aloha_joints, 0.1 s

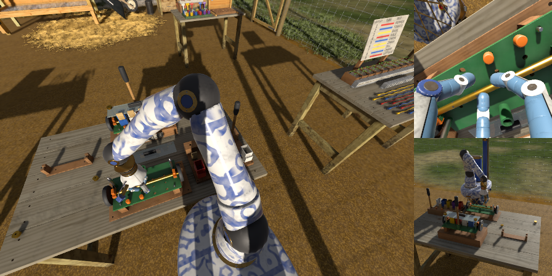R joints -4 37 48 114 -38 46 44, 371 279 125, 0 0 -100, 87 50 0, 24, tips 0 -20 147, 17 10 146, -17 11 146. Torso joints 584. Base. Camera 12 123 784, 60 -23 -77, -36 -93 0
[-0.067, 0.639, 0.832, 1.990, -0.656, 0.802, 0.762, 0.17, 0.000, -0.020, 0.147, 0.017, 0.010, 0.146, -0.017, 0.011, 0.146, 0.584, 0.000, 0.000, 0.000]

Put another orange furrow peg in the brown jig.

[0.082, 0.597, 0.882, 1.982, -0.607, 0.854, 0.617, 0.22, 0.000, -0.024, 0.146, 0.020, 0.011, 0.146, -0.020, 0.012, 0.146, 0.585, 0.000, 0.000, 0.000]
